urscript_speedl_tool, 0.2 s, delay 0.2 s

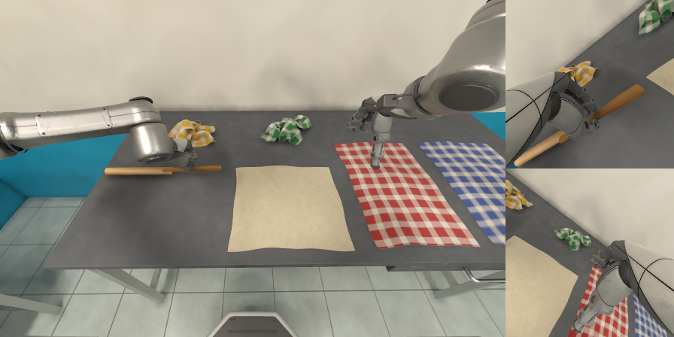R 248 305 349, 0 100 0, 0 0 100, 104, tips 9 -10 133, 25 112 135, 7 113 135, -11 113 131. L -214 505 460, 0 100 3, 3 3 -100, 14, tips 16 -36 134, 25 -66 135, 7 -67 136, -11 -64 131. Base. Head 0 48. Camera 1386, 0 75 67, 100 0 0

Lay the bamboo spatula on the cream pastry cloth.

speedl(in_tool([0.000, 0.000, 0.000, 0.00, 0.00, 0.00]), a=5) # right
rq_move(0) # right
set_thumb([0.000, 0.000, 0.000]) # right
set_index([0.000, 0.000, 0.000]) # right
set_middle([0.000, 0.000, 0.000]) # right
set_ring([0.000, 0.000, 0.000]) # right
speedl(in_tool([0.194, 0.101, 0.000, 0.01, 0.00, 0.02]), a=5) # left
rq_move(255) # left
set_thumb([0.000, 0.000, 0.000]) # left
set_index([0.000, 0.000, 0.000]) # left
set_middle([0.000, 0.000, 0.000]) # left
set_ring([0.000, 0.000, 0.000]) # left
set_base([0.000, 0.000, 0.00])
set_head([0.00, 0.00])
